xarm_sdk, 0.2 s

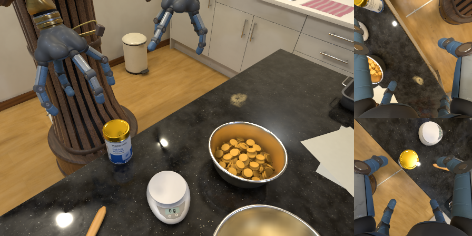R 686 -234 244, 38 5 -92, 12 -99 -1, 159, tips 0 -91 179, 87 0 179, 0 87 179, -87 0 179. L 661 140 269, 12 -15 -98, -97 -21 -9, 157, tips 0 91 179, 143 0 160, 0 -85 179, -143 0 160. Camera 1253 -419 672, -53 51 -68, 67 74 4
right.set_servo_cartesian([686.4, -233.8, 244.4, -179.7, -22.5, 6.8])
right.set_gripper_position(692)
right.move_thumb(0.0, -91.3, 179.3)
right.move_index(87.5, 0.0, 179.2)
right.move_middle(0.0, 87.4, 179.3)
right.move_ring(-87.4, 0.0, 179.3)
left.set_servo_cartesian([660.5, 139.8, 269.0, -174.7, -9.9, -78.8])
left.set_gripper_position(681)
left.move_thumb(0.0, 90.8, 179.3)
left.move_index(143.2, 0.0, 160.1)
left.move_middle(0.0, -85.3, 179.1)
left.move_ring(-143.2, 0.0, 160.1)

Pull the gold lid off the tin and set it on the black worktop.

right.set_servo_cartesian([682.3, -230.6, 224.1, -184.8, -31.3, 14.2])
right.set_gripper_position(681)
right.move_thumb(0.0, -92.3, 179.3)
right.move_index(86.5, 0.0, 179.2)
right.move_middle(0.0, 86.4, 179.3)
right.move_ring(-86.4, 0.0, 179.3)
left.set_servo_cartesian([672.0, 103.6, 264.2, -174.3, -12.3, -75.4])
left.set_gripper_position(608)
left.move_thumb(0.0, 82.8, 179.3)
left.move_index(146.4, 0.0, 157.6)
left.move_middle(0.0, -74.3, 179.1)
left.move_ring(-146.4, 0.0, 157.6)
